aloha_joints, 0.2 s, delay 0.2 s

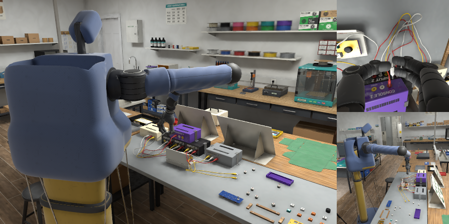R joints 94 56 -113 119 -55 -8 92, 673 -251 172, 15 24 -96, 52 80 28, 3, tips 0 -15 158, 15 6 161, -15 14 160. Torso joints 905. Base. Camera -1071 -641 890, 93 19 -30, 20 -98 -1
[1.638, 0.975, -1.977, 2.068, -0.954, -0.146, 1.600, 0.02, 0.000, -0.015, 0.158, 0.015, 0.006, 0.161, -0.015, 0.014, 0.160, 0.905, 0.000, 0.000, 0.000]

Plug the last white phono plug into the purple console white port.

[1.550, 1.013, -1.980, 1.951, -0.857, -0.147, 1.490, 0.00, 0.000, -0.013, 0.157, 0.015, 0.004, 0.159, -0.015, 0.010, 0.159, 0.905, 0.000, 0.000, 0.000]
